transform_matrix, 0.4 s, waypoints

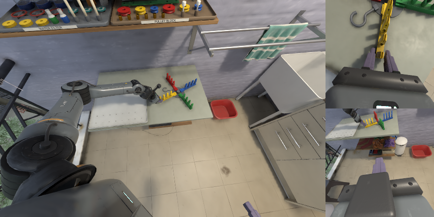R 309 -327 229, 49 76 -43, 84 -55 0, 0. L 562 359 38, 50 -16 -85, -33 -94 -1, 28. Base. Camera 209 40 804, 35 29 -89, 63 -77 0
right matrix: 0.236 0.838 0.493 0.309 0.360 -0.546 0.756 -0.327 0.903 -0.002 -0.431 0.229; gripper: 0.000
left matrix: 0.802 -0.332 0.496 0.562 -0.290 -0.943 -0.163 0.359 0.522 -0.014 -0.853 0.038; gripper: 0.028
base: 0.000 0.000 0.000

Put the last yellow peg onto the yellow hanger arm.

right matrix: 0.236 0.837 0.493 0.309 0.360 -0.546 0.756 -0.327 0.903 -0.002 -0.431 0.229
left matrix: 0.802 -0.332 0.497 0.522 -0.290 -0.943 -0.162 0.362 0.522 -0.015 -0.853 0.088
